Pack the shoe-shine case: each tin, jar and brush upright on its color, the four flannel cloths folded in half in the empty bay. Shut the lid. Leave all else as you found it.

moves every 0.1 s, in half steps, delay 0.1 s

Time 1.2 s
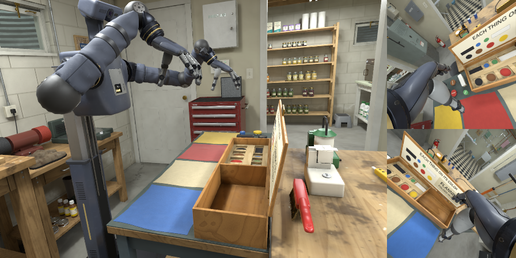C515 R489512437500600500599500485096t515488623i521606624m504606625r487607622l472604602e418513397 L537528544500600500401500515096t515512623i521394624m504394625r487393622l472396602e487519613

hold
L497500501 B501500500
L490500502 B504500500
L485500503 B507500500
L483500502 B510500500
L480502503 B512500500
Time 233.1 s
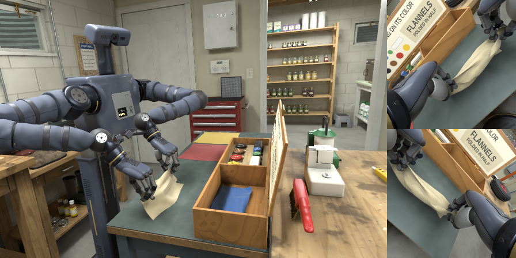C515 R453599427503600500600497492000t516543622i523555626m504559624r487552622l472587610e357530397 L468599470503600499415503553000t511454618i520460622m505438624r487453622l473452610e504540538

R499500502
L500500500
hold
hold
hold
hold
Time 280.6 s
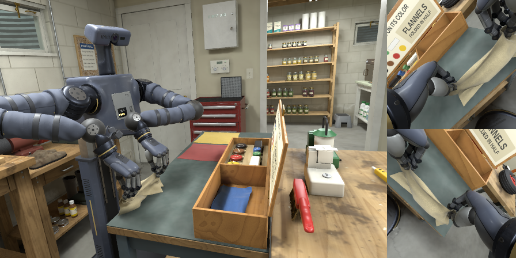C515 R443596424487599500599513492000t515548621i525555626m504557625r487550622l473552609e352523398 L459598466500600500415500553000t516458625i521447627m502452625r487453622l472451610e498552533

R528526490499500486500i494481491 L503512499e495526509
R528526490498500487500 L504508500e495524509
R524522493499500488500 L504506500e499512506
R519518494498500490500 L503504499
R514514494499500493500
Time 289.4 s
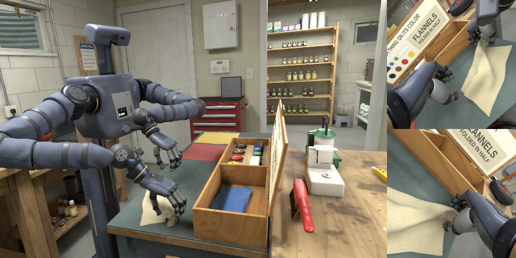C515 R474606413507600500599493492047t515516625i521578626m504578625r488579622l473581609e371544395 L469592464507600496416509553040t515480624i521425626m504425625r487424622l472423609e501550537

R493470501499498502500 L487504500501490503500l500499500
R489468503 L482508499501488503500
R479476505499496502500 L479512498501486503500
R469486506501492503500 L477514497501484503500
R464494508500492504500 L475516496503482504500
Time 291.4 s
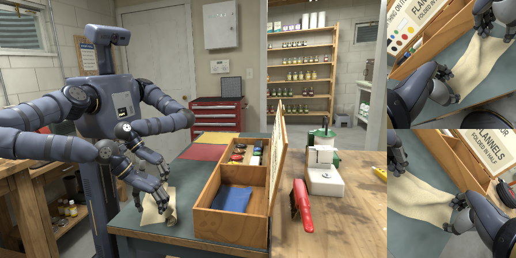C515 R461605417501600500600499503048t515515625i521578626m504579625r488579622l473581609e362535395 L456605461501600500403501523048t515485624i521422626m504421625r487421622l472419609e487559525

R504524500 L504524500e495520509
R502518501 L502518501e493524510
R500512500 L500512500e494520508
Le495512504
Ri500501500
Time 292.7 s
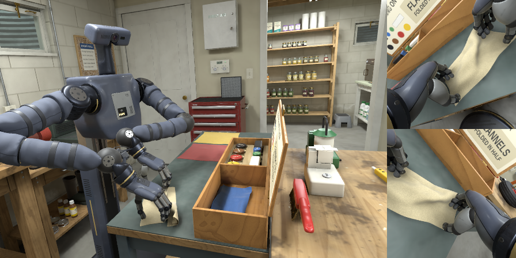C515 R462611417501600500600499503048t515515625i521578626m504579625r488579622l473581609e363538395 L457611461501600500403501523049t515485624i521421626m504421625r487421622l472419609e486565527

R500506500i500500499
R500506500 L500504500m500501500
Li500500499
R500506500502500501500
Ri500500501 Lm500501499
hold
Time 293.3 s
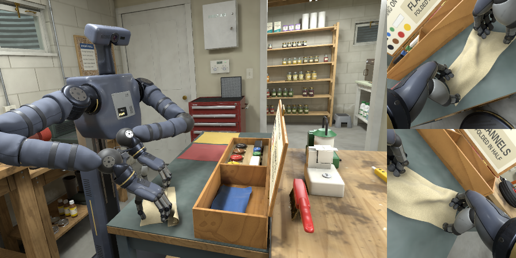C515 R462611417501600500600499503048t515515625i521578625m504578625r488579622l473581609e364539395 L457611461501600499403501523048t515485624i521421625m504422626r487421622l472419609e486565527

hold
Li500501501m499500500
hold
Rt500503500i500497500m500497500r500497500l500497500 Lt500497500i500502501m500502501r500503500l500503500
R500506500t500511500i500489500m500489500r500489500l500489500 L503502499t500489500i500510500m500510500r500511500l500512500
R504506502t501510498i500495499m500497499r500493500l500494500 L505502498t500488500i500512500m500512500r500511500
R506506501t502525494i500489497m500494498r500495500l500495500 L505502498t500493499i500505499m500502499r500505500l500504500
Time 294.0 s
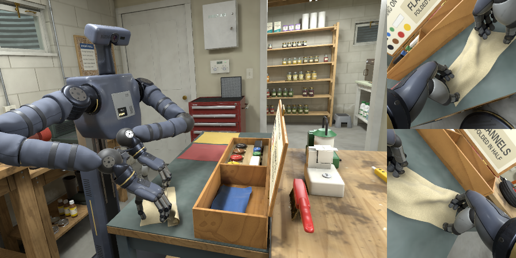C515 R462611417501600500600499503039t514517625i521570625m504573625r488571622l472573609e364539395 L458611461501600499403501523033t515477624i521428626m504430625r487430622l472429609e486565527

R507506499t504538488i499484495m500491497r500496500l500497500 L505502498t500501500i500503500m500501500r500502500l500502500
R507504499t503534489 L505502498t500497499i500504499m500501500r500505500l500505500
R504502500t502519493i500489497m500491499r500495500l500495500 L505502498t501483496i500511498m500507499
R504502500t501508497i500491498m500493499r500494500l500494500 L505502498t503471490i499516496m500509498
R504502500t500504499i500492498m500496500r500494500l500494500 L505502498t503473490i499515496m500508498r500502500l501502500
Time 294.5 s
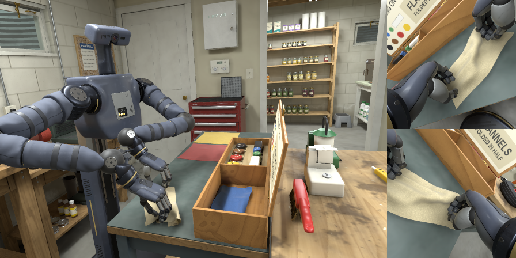C515 R463612417501600501600499503000t517547617i521561623m504563623r488566622l472569609e365540395 L459611461501600500403501523016t516466622i521437624m504434624r487436622l472434609e487564528

R506504501t500499502i500494500m500498501r500495499l500495500 L508502498t499512504i500494502m500498502r500498500l501498500
R506506501t499495503i500497500m500500501r500496499l500496500 L508502498t498520507m500494503r500497500l500496500
R500500500t499494503i500498500r500497500l500496500 L500500500m500493503
Rt499496503i500497500m500499501r500497500 Li501495501m500494502l500498500
Li501496500
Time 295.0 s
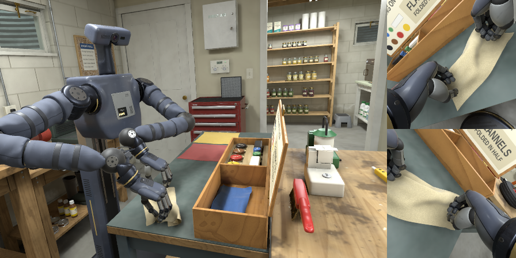C515 R464611417501600500600499503002t516542620i521558623m504561624r488559622l472561609e366540395 L459611461501600499403501523021t515471624i521436625m504434625r487434622l472431609e487564528

Rl500499500 Li501497501
Rt500503500i500497500m500497500r500498500l500498500 Li500497501
Rt500502500i500498500r500497500l500497500
Rt500499500i500499500m500498500
Rt499498501r500497500l501497500
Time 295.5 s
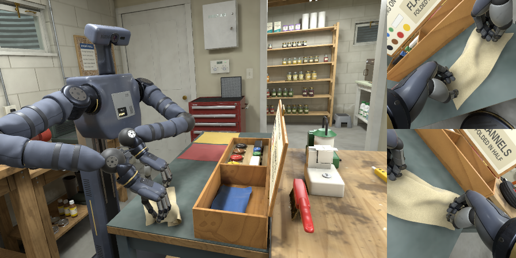C515 R464611417501600501600499503002t516541622i521556624m504559625r488555621l472557609e365540395 L459611461501600499403501523024t515473624i521434626m504433626r487434622l473431609e487564528

Rt499497501 Lm501497500
Rt499497501i500500501
Ri500501501
Rt500498501 Lm500499501
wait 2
Rr500499500l500499500 Lt500504500i500494500m499496500r500496500l500497500
Rt500506498i500496499m500498500 L500502500t500512500i500484500m499486500r500489500l500489500
Rt502518493i499490496m501495498 L497500501t500513500i500480499m499482500r500486500
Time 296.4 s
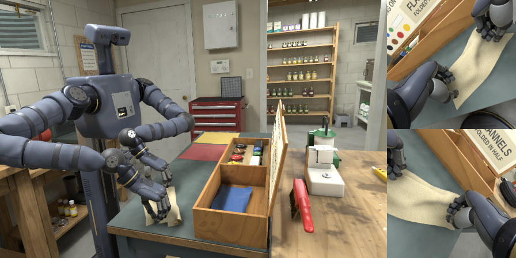C515 R464611417501600501600499503004t515538624i521556625m504558625r488553622l473555609e365540395 L459611461501600499403501523033t515477624i521429625m504429625r487429622l472427609e487564528

Rt503529486i499484493m501492496 L497498501t500510500i500482499m500482500l500491500
Rt504529485i499484493m501492496 L495498502i500492499m500488499l500495500
L494498503i500503500e493512501
Rm500491497r500499500l500499500 L492500502499500497500i500507501m500499500e487518502
Ri498483493 L493500501m500506501e487516500
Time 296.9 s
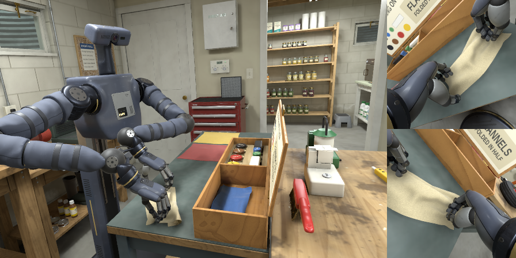C515 R464611417501600501600499503000t516543622i522555625m505557624r488552622l473554609e365540395 L458610461501600500403501523058t515487624i521415625m504411624r487419622l472417609e486565528

L493500501499500497500m500508501e492510498
Rt503528485m500491496r500499500l500499500 L495500502500500496500
Ri495483492m500490496r500499500l500499500 L495500502
Rt502529485
Rm501491496r500499500l500499500 Lm500501500
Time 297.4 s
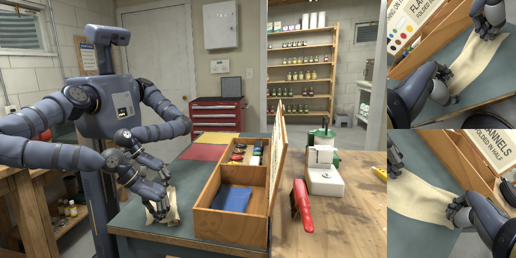C515 R464611417501600501600499503000t515543622i520555625m503554624r488551622l472553609e365541395 L456610461504600499403504523053t515487624i521419626m504419625r487419622l472417609e484568527

R500502500i499481492r500499500l500499500
L500500500
Rt504528485r500499500l500499500
Rm501491496r500499500
Rt503527485l500499500
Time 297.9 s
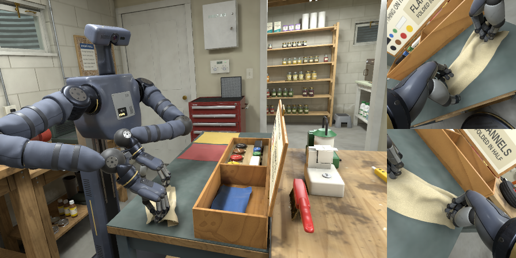C515 R464611417501600501600499503000t517545622i527554625m504554624r488550622l472552609e365540395 L456610461504600499403504523052t515487624i521419626m504420625r487419622l472417609e484568527

hold
hold
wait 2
R500500500
R500496500
R503494499
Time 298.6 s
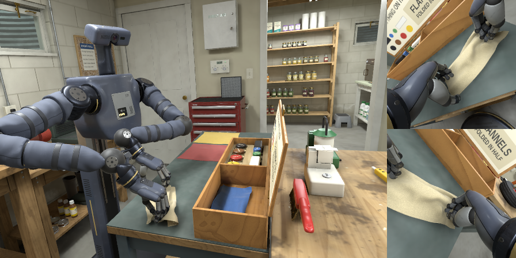C515 R464611417501600501600499503000t517546622i527554625m504553624r488549621l472551609e365540395 L456610461504600499403504523052t515487624i521419626m504420625r487419622l472417609e484568527

R503490499
R501486498
R500486500
R500486500
R500484500
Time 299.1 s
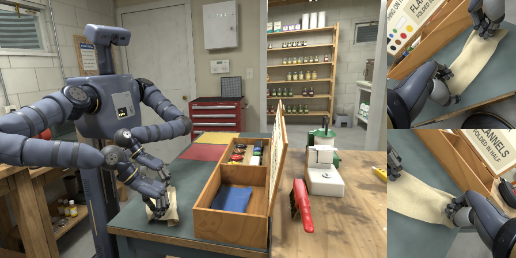C515 R464608416501600501600499503000t517546622i527554625m504553624r488549621l472551609e365539395 L456610461504600499403504523052t515487624i521419626m504420625r487419622l472417609e484568527

R500486500
R500490500
R500492500
hold
hold
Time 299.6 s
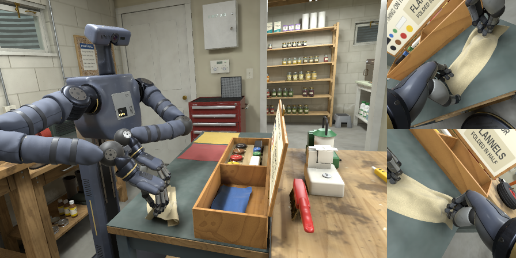C515 R464605416501600501600499503000t517546622i527554625m504553624r488549621l472551609e364538395 L456610461504600499403504523052t515487624i521419626m504420625r487419622l472417609e484568527

hold
hold
hold
hold
R499498502
hold
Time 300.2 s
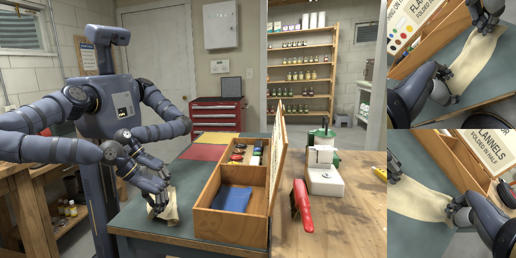C515 R464605416501600501600499503000t517547622i527554625m504553624r488549621l472551609e364538395 L456610461504600499403504523052t515487624i521419626m504420625r487419622l472417609e484568527

hold
hold
hold
hold
hold
